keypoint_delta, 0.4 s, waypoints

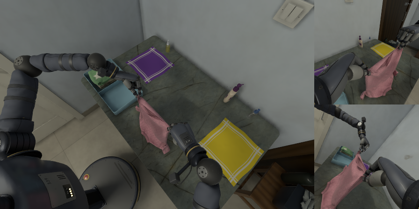R 43 585 163, -25 88 41, -38 -48 79, 0, tips 14 41 125, 17 53 126, 6 45 62, -10 43 56, -22 41 51. L -107 585 338, 25 81 -52, -94 7 -35, 0, tips 14 -45 125, 16 -58 127, 6 -45 63, -10 -43 56, -22 -42 51. Base. Camera 876, -2 90 44, 100 2 0

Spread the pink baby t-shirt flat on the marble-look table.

R529531524499500500499500500t507543473i509456471m500500500r500500500l501499501 L534529524490502501491503501t507454473i510547470m500500500r500500499l500500500 B500500500
